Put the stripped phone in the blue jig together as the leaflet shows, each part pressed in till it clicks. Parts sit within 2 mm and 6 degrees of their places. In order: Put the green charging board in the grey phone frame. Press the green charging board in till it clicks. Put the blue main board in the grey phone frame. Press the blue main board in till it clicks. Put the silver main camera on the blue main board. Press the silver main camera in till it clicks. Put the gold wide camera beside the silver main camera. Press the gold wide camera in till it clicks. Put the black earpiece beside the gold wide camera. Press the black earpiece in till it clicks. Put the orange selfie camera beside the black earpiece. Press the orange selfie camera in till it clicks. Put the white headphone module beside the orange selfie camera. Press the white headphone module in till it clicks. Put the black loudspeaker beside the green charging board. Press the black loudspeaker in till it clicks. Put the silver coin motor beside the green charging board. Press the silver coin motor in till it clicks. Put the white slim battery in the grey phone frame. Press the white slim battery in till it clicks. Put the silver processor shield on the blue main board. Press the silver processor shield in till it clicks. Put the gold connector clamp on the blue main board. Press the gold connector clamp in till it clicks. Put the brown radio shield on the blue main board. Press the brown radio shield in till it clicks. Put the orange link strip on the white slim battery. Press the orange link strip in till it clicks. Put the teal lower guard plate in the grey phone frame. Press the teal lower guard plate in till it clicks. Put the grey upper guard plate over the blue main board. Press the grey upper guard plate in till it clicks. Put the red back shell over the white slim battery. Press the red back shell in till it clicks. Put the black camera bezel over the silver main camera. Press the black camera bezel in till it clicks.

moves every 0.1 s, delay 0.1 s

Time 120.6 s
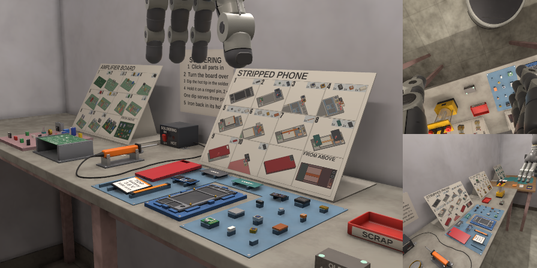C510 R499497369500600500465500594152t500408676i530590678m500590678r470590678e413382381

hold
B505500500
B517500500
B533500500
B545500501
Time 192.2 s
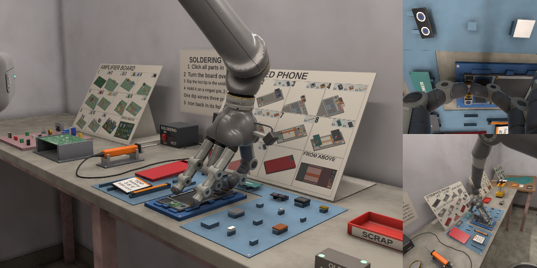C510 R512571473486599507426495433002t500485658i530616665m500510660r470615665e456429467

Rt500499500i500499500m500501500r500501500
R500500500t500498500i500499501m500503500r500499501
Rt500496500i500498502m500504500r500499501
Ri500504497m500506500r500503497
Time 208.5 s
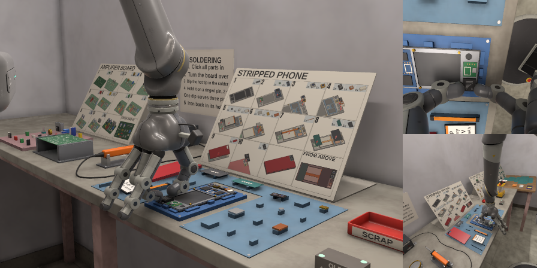C510 R480571458500600500426500433014t500479658i530615665m500517660r470616664e439412465

Rt500499500i500501500m500501500
R500501500t500497500m500502499
Rm500503499
Ri500501500m500502500
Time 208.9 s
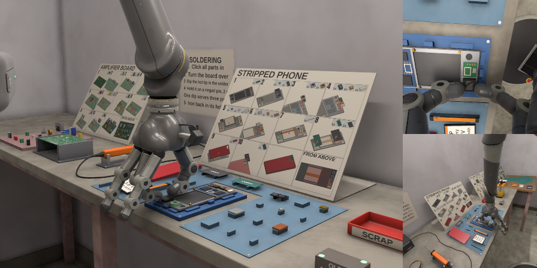C510 R480571458500600500427500432016t500478657i530614666m500518660r470616664e440412465

R500499500t500497501i500498502
R500495500i500498501
R499491499499500501500t500497501i500501500
R493493493496500504500t500500501i500505496m500501500r500502498
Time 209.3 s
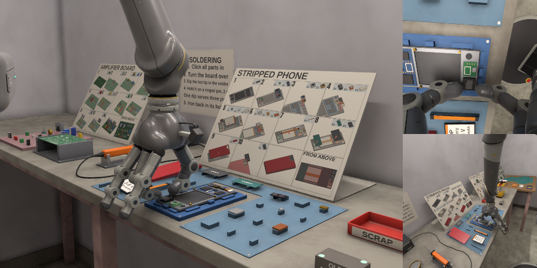C510 R480570458500600500427500432020t500476658i530613667m500519660r470616664e439412464

R488499487493500507500t500501500i500508494r500505496
R491505490495500506500i500508494r500507495
R497509496i500506495r500506495
R500511498i500504497m500501500
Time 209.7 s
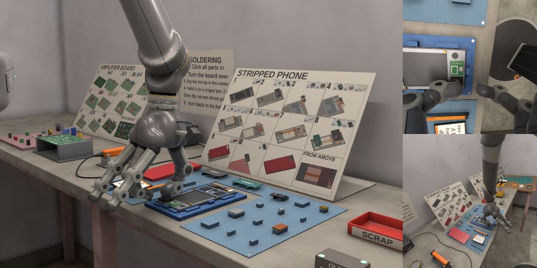C510 R476570454492599493427490432021t500476658i530622660m500520660r470623659e436414468

R499512499
R498511498t500499503
R498509497t500498505r500503498
Rt500497506r500503498
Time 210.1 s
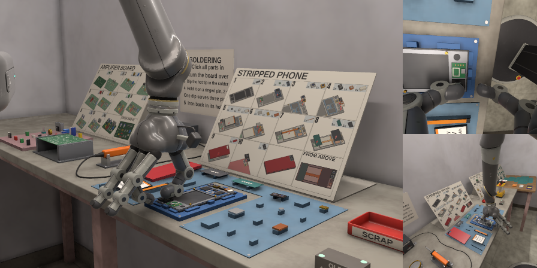C510 R477572455493600495427491432018t500479653i530624658m500521660r470619662e438415468

Rt500496507r500504497
R497507496t500499506i500501499m500497500r500504496
R497498496t500496504i500499501m500498499r500502498
R499489497498500501500t500497503i500496503r500499500
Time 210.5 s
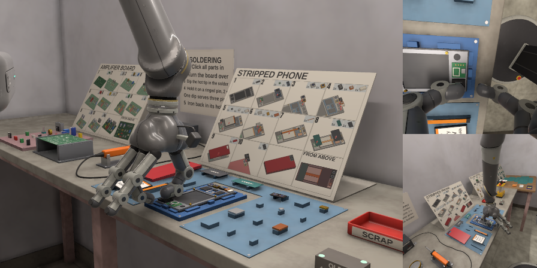C510 R477571455493600495427491432017t500479655i530624657m500520660r470623659e438415468

R511486497499497500500t500500501i500494505m500498500r500495504
R524487497501494500500t500501500i500494505r500494505
R538490495502491500500t500502501i500504497m500499501r500504497
R548492494502488500500t500502500i500503497m500499500r500503498
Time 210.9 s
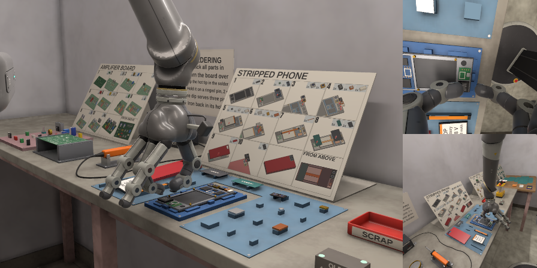C510 R484566453493600494432491427017t500478657i530619662m500518660r470619662e437412466

R554495493502486499500t500500501i500505496m500500501r500505496
R558497493503486498500t500501500
R560499492503486498500i500502498
R560501492503485498500r500501499
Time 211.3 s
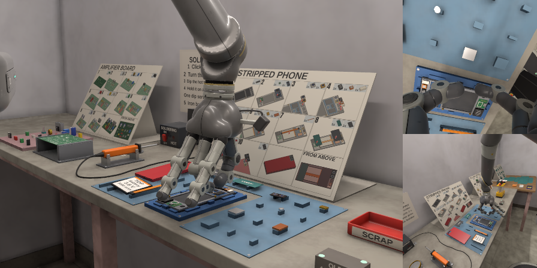C510 R509564450496600497449495414016t500479658i530625657m500518660r470624658e450415461

R556504493502486498500
R550506494502488497500i500504496
R538510496502491498500i500505496
R527511497502495498500
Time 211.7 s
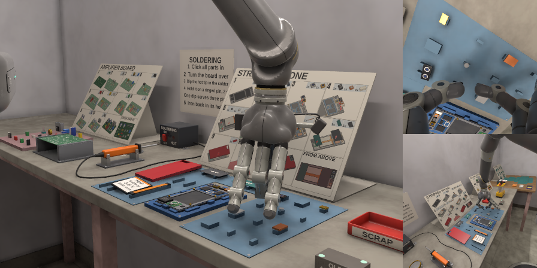C510 R532566447499600499467499406015t500479658i530621660m500518661r470623658e465423455

R514508498501498498500
Ri500501499r500502498
hold
hold
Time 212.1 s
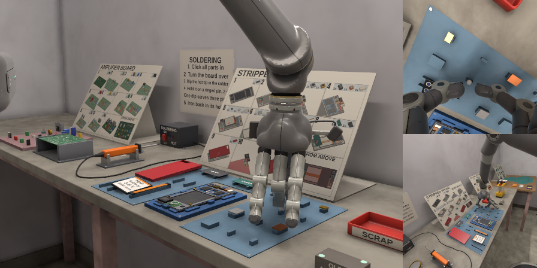C510 R537569446500600500470500405015t500479658i530625657m500518661r470623658e471427453

R500505501500500500500m500499499r500502498
R500510501r500502498
R500509500t500501500i500497502m500497499r500500499
R500506500t500502500i500499500m500499500r500502498
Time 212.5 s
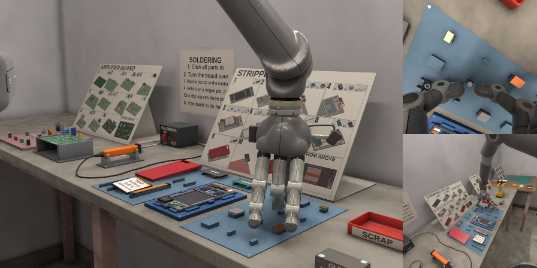C510 R537572446500600500470500405015t500479658i530625657m500517660r470622659e471429453

Rt500501499i500498502m500498499r500502498
Rt500500499i500502498m500500501r500505496
Rt500501500
Rt500504501i500501499m500496501
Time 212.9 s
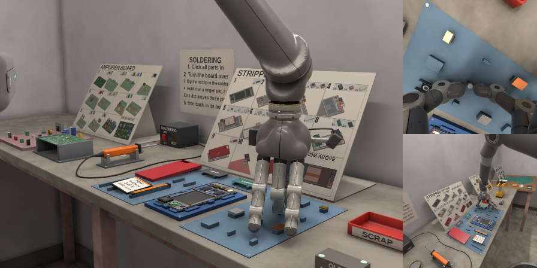C510 R537573447500600500470500405012t500480657i530623658m500516660r470622659e472430453

Rm500495500
Rt500505500m500494499
Rt500505500m500494500
Rm500495500
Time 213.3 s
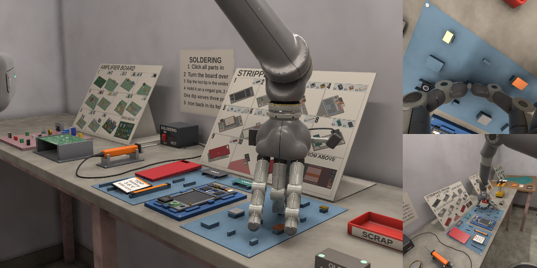C510 R537572447500600500470500405003t500485658i530625657m500511660r470625657e472430453

Rt500500499m500499499
Ri500496503m500498497r500498502
Ri500494505r500496503
Rt500502499i500494505m500497499
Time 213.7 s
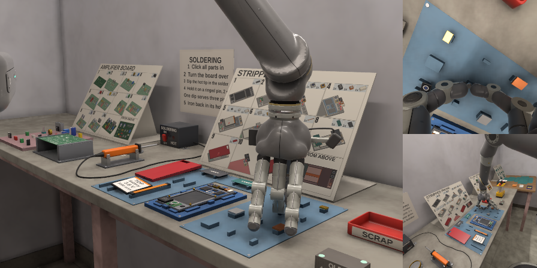C510 R537572447500600500470500405003t500485658i530624657m500511660r470625657e472430453

Ri500496504r500497503
Ri500496503r500495504
hold
hold
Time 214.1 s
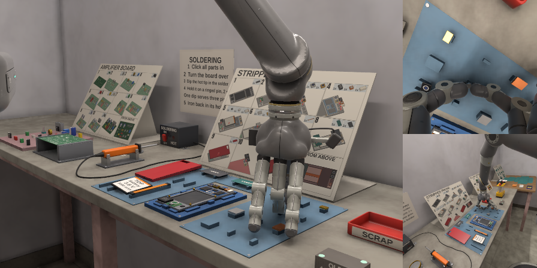C510 R537572447500600500470500405002t500485658i530617664m500511661r470619662e472430453

R500496499
R498491499
R488489501
R475490502
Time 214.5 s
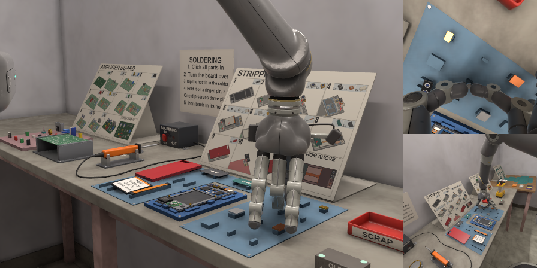C510 R537570446500600500470500405002t500485658i530616664m500511661r470616664e471428453

R463491503
R453493502
R446496502
R443498503
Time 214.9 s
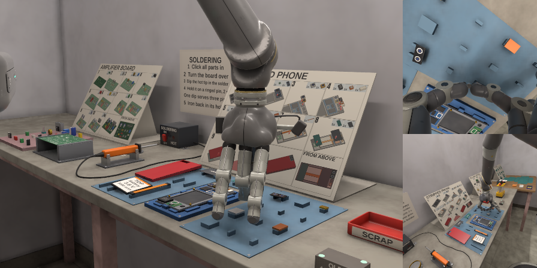C510 R519566447500600500470500405002t500485658i530616664m500511661r470616664e463418454

R445501503
R450504503
R460508502
R471509501
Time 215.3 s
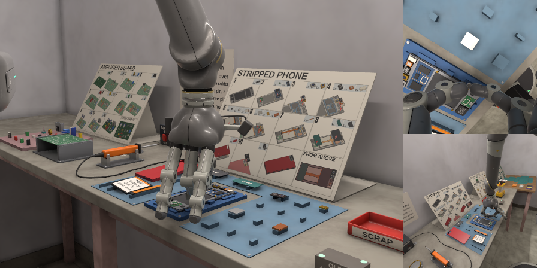C510 R495567449500600500470500405002t500485658i530616664m500511661r470616664e453410453

R485506501
R496502500
Rm500496498
hold
